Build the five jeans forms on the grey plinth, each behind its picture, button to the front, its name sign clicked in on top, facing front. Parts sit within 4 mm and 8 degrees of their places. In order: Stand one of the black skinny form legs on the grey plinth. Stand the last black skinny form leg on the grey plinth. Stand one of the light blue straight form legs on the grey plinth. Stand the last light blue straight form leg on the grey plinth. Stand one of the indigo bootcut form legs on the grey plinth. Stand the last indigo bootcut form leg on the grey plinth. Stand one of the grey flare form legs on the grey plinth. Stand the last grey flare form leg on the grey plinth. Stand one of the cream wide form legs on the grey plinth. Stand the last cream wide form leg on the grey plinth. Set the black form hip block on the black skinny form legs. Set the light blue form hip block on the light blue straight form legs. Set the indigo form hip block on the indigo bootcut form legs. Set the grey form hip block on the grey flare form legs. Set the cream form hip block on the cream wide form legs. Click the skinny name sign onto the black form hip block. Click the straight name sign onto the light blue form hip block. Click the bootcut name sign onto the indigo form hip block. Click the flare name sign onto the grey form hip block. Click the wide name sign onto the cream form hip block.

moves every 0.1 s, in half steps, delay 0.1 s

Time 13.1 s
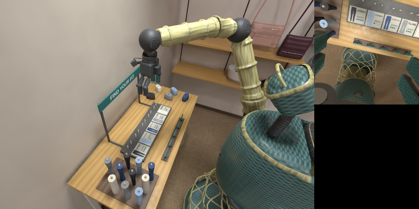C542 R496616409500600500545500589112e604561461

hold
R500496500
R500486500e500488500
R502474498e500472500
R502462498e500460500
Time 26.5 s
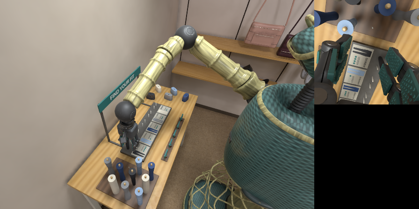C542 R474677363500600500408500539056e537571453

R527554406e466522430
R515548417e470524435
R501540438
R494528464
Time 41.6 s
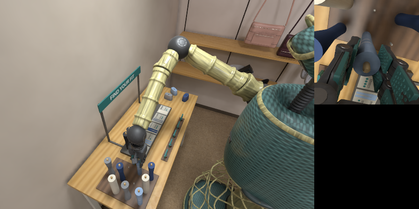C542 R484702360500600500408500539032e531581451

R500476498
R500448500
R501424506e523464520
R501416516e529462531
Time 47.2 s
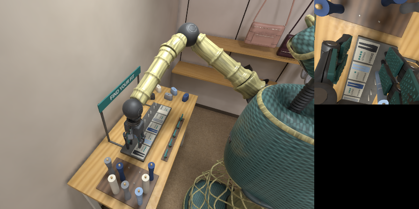C542 R480676368500600500408500539056e541569459

R518502394e471498422
R518506394e472502420
R516514396e474508420
R517524398e474512418
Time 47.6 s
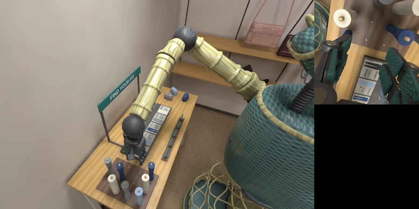C542 R483677345500600501408500539056e535569441

R518534402e474518418
R516542406e474526420
R514546421
R510538443
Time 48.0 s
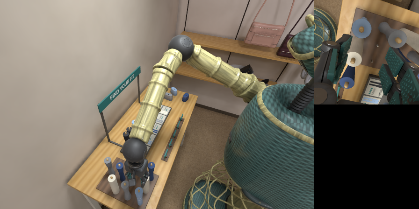C542 R486686325500600501408500539056e529574423

R505524468
R503510487
hold
hold
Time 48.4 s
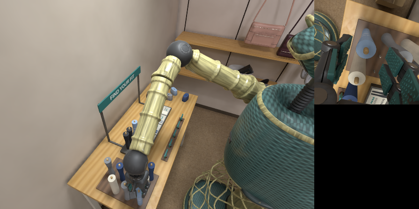C542 R487689320500600500408500539056e528576419

hold
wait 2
R500500502
hold
hold
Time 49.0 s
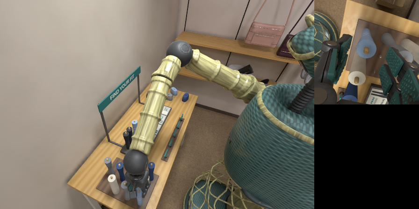C542 R487689321500600500408500539056e528576419

hold
R500516500
R500534500
R502548500e489526494
R500550498e487530495
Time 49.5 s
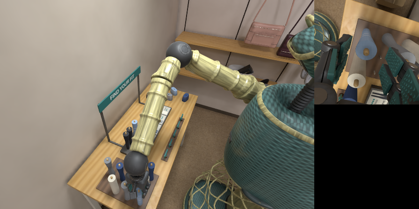C542 R487694321500600500408500539056e526579418

R500544500
R500532500
R502516500
hold
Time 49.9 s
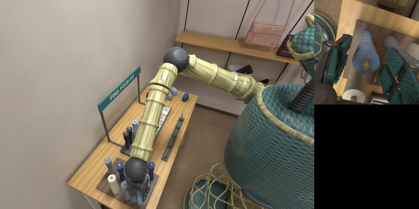C542 R487702321500600500408500539056e525583417

hold
R500498500500500500460
R500500500500500500460
R500500500500500500461
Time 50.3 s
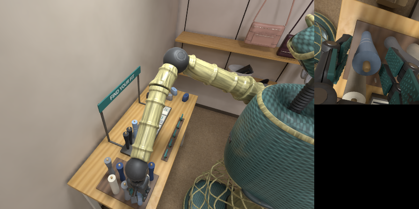C542 R487702321500600500408500539046e525583417

hold
hold
hold
hold
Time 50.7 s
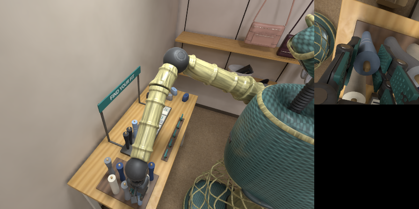C542 R487702321500600500408500539031e525583417

hold
R500474500
R500444500e513472514
R500412500e519460520
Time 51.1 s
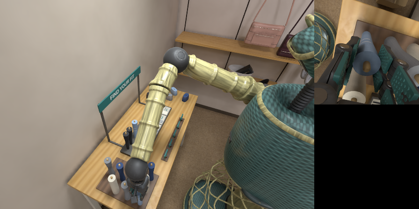C542 R487701321500600500408500539033e525581417

R502396500e523450522
R500386500e527446521
R500388500e527450521
R501390506e527452523
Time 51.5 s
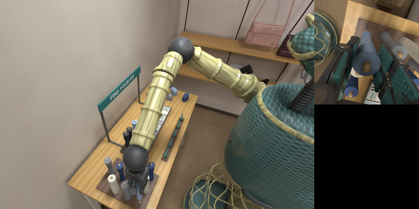C542 R487676321500600500408500539033e532569422

R501392516e529454529
R503406540e531458547
R504426567e533466567
R505452591e533474585
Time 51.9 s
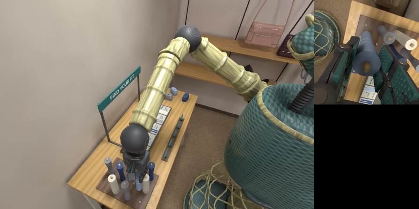C542 R488655327500600500408500539034e539559432

R506474605e533484593
R506486611e533490597
R506490611e537494594
R506494611e538498592
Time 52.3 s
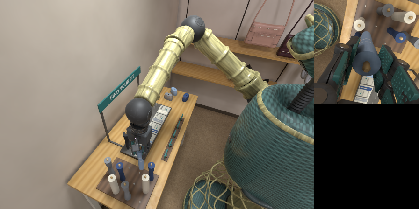C542 R489649350500600500408500539034e547557453

R506500611e538504588
R506510611e539508588
R505518609e539514586
R506528605e538518582
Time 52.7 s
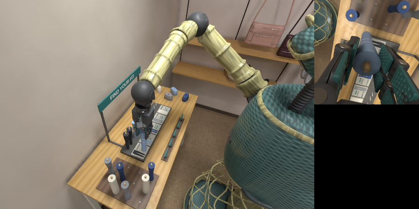C542 R491650374500600500408500539034e556558473

R506538603e535524576
R505548599e532528571
R505554597e531532567
R506558595e530534563
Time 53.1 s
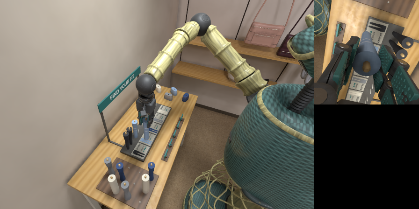C542 R493659396500600500408500539034e563565489

R506560593e532534561
R503560591e531536557
R497560591e528540553
R486562587e520542547
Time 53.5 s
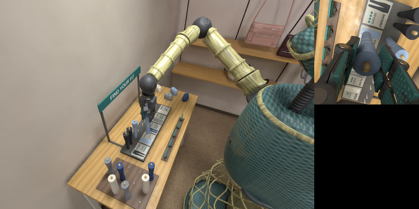C542 R494672416500600500408500539034e570573501

R471562582e510542535
R445556567e491540516
R429546548e473538498
R430532527e466528487
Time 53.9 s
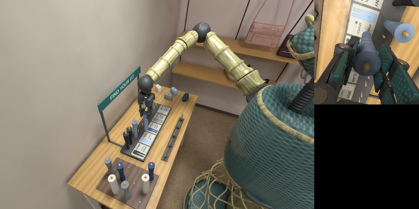C542 R486685433501600499408501539034e568583506

R443516510e470520484
R467504501e483506487
hold
hold
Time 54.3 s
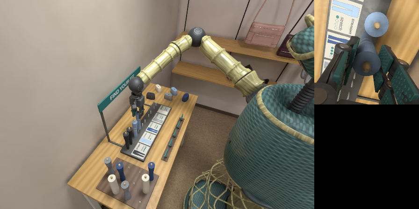C542 R476689436501600500408501539034e564585503

hold
hold
hold
hold
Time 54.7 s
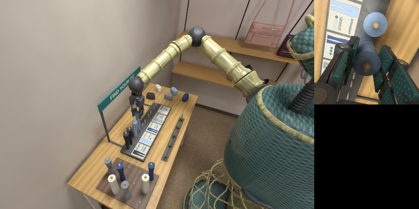C542 R476689436500600500408500539034e564585503

R499498496
hold
R500500498
hold
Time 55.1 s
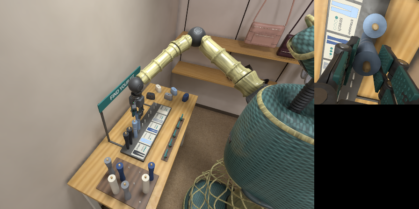C542 R476689435500600500408500539034e564585503

hold
R499502496
R496506493
R497516495
R500524498
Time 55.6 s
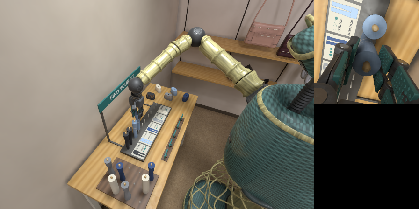C542 R475690435500600500408500539034e563585502

R502530500
R500530498e492518502
R500528498
R500526500
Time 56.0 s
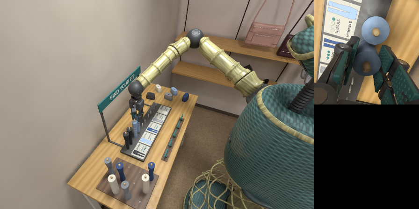C542 R475695435500600500408500539034e562588502

R500520500
R502512500
hold
hold
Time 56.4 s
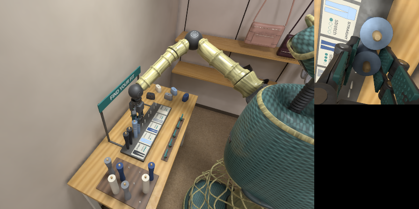C542 R475699435500600500408500539034e561590502

hold
R500502498500500500522
hold
R500502500
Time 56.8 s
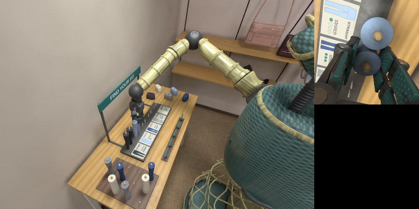C542 R475700435500600500408500539037e560590502

R500500500
R500494500
R500472498
R502446498e515478505
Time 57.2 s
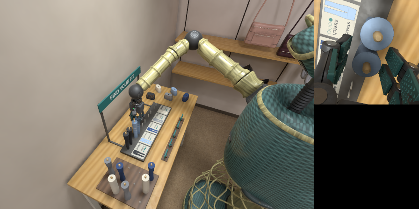C542 R475699435500600500408500539056e561588502

R504418491e521468504
R508404480e520456496
R514416452e508454482
R523440425e494460471
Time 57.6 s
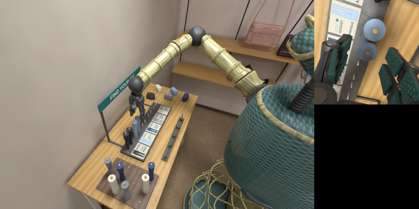C542 R476681432499600500408499539056e565580501

R529470406e479470462
R533492399e470478455
R536506394e465484450
R534506392e463484445
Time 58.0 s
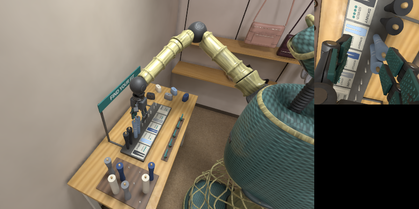C542 R483676411500600500408499539056e559574491

R534506394e463484441
R536508394e462486439
R534508394e461488435
R534508394e463488432
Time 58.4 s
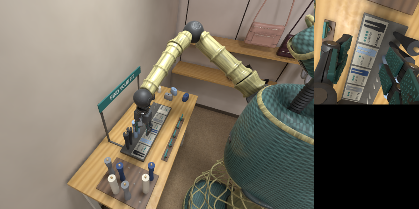C542 R490678388500600501408499539056e550571477

R534510394e462490428
R534512394e463494424
R533524399e461502425
R529536410
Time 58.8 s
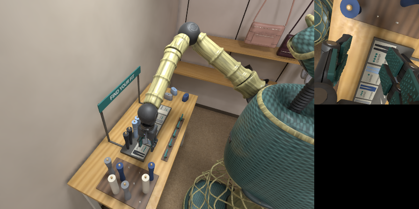C542 R496680368500600501408499539056e544569465

R520542434
R514540460
R506524482
hold
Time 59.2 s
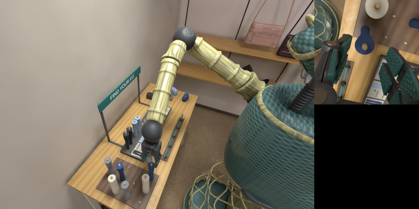C542 R501689353500600501408500539056e536571451

hold
hold
R500500500
hold
R500500502
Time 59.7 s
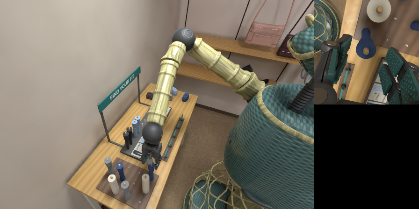C542 R501689353500600500408500539056e536572451

R500502502
hold
R500500500
hold
hold
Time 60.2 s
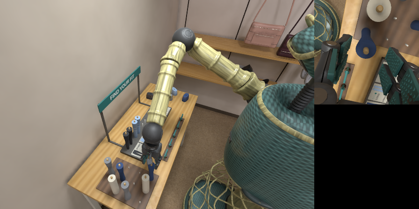C542 R501689353500600500408500539056e536572451

R500516500e495514503
R500532500
R500546500
R500546500
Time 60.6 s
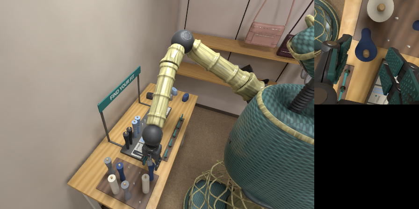C542 R501695353500600500408500539056e534575450

R502542500e487524495
R502530500
R500516500
hold
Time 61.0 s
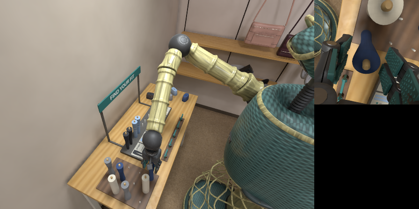C542 R501702353500600500408500539056e532579449

hold
R502500500500500500460
R500500500
hold
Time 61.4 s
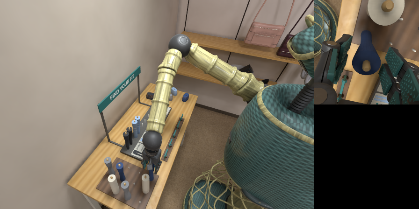C542 R501702353500600500408500539042e532579449

hold
hold
hold
hold
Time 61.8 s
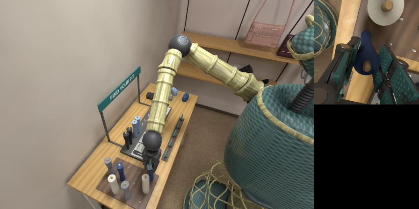C542 R501702353500600500408500539032e532579449

hold
R500474500
R500444502e518472517
R500418510e527462529
